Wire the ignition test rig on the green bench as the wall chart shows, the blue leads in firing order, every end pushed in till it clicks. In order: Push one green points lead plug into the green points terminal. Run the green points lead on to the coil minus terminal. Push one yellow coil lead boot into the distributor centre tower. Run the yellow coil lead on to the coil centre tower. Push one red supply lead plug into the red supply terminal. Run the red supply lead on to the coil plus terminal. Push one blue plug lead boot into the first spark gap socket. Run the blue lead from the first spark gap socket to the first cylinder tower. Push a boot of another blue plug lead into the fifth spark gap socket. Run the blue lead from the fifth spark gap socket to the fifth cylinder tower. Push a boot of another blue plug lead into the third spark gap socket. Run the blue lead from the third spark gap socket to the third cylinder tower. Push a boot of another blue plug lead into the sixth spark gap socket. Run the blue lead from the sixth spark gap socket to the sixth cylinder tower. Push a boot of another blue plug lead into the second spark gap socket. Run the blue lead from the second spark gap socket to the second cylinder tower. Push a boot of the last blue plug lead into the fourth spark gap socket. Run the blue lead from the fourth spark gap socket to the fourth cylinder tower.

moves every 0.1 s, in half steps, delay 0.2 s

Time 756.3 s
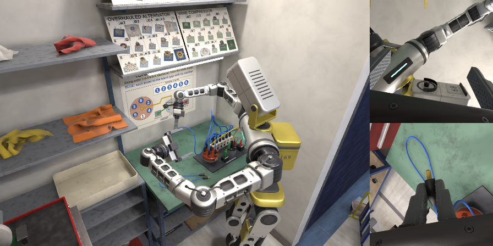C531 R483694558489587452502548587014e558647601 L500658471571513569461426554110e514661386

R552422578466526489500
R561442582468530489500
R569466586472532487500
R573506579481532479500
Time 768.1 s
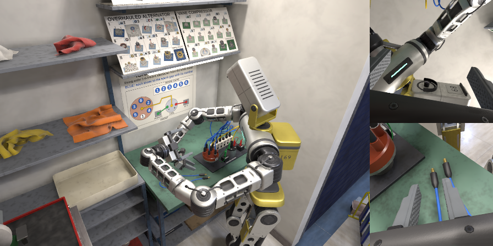C531 R511742520581558507509500400032e514669551 L500658471571513569461426554110e514661386

R549556504
R548554503500498497500e509524504
R538544503
R526532502
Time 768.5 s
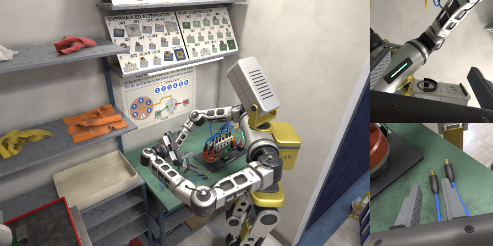C531 R517749521582557508510500400029e516674553 L500658472571513569461426554110e514661386

R517520500
R510512500
R504504501
hold
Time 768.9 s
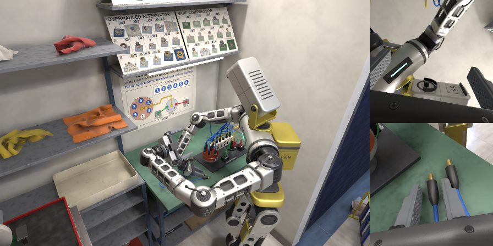C531 R525758521583556509510500401029e517678553 L500658472571513569461426554110e514661386

hold
hold
R500502500500500500472
hold
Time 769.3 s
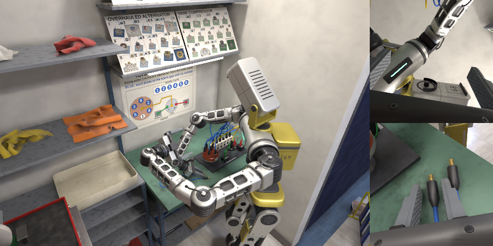C531 R526758521583556509510500401028e517678554 L500658472571513569461426554110e514661386

hold
hold
hold
hold
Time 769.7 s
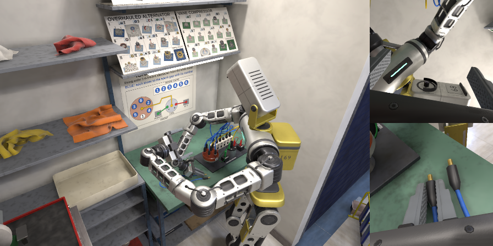C531 R526758521583556509510500401014e517678553 L500658471571513569461426554110e514661386

R496478502496496502500
R488454503492492504500
R470436510484486508500
R456428519476482512500e498440533
R443430527469478515500e501438533
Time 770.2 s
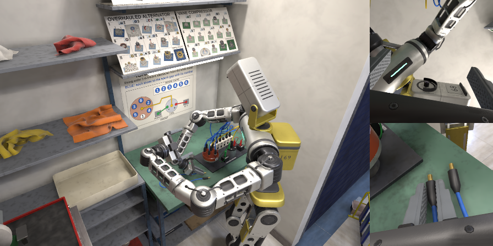C531 R524754522581558509513497401014e517675556 L500658472571513569461426554110e514661386

R436436532467474515500
R433442540468472516500
R434448546467474518500
R436454550466474519500
